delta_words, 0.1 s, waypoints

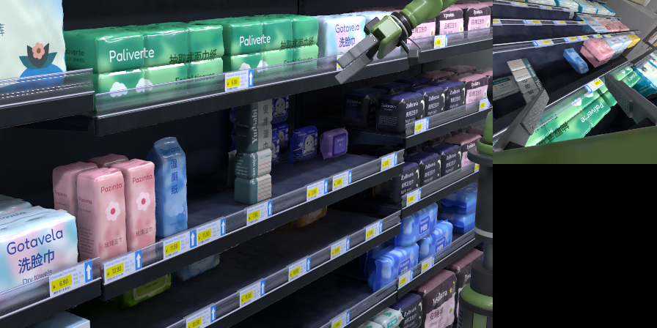R 210 225 1760, -78 59 -20, -7 -42 -91, 104. Camera 572, 0 24 97, 100 -1 0

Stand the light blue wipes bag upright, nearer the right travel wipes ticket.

R left 71 down 66 near 24 tipnear 28 cw 25 tipright 6
